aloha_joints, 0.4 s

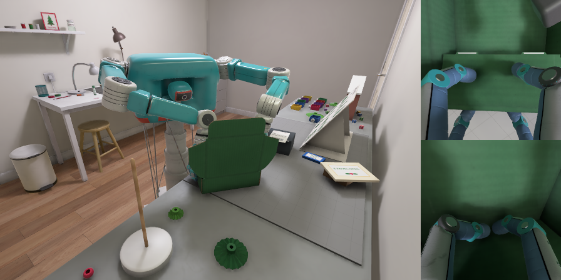R joints 87 20 -91 81 -110 83 -43, 504 -57 16, 28 -24 -93, 53 -77 35, 9, tips 0 -10 114, 12 0 119, 0 12 119, -11 0 118. L joints 81 41 -78 76 -80 68 -98, 549 122 67, 2 -29 -96, -83 -54 15, 66, tips 0 41 123, 32 0 121, 0 -38 122, -38 0 122. Torso joints 384. Base. Camera 1085 -282 464, -82 38 -43, 42 91 2
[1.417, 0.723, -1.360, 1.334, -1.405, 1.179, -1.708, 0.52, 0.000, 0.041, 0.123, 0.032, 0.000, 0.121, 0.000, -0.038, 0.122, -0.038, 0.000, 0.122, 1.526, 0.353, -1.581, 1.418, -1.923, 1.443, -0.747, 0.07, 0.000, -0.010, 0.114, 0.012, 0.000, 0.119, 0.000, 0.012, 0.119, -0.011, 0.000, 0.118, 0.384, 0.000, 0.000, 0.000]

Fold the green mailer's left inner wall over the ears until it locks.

[1.464, 0.637, -1.465, 1.309, -1.530, 1.214, -1.596, 0.33, 0.000, 0.033, 0.123, 0.031, 0.000, 0.122, 0.000, -0.032, 0.122, -0.032, 0.000, 0.122, 1.517, 0.347, -1.596, 1.414, -1.941, 1.435, -0.737, 0.00, 0.000, 0.004, 0.106, -0.019, 0.000, 0.092, 0.000, -0.020, 0.090, 0.018, 0.000, 0.093, 0.384, 0.000, 0.000, 0.000]
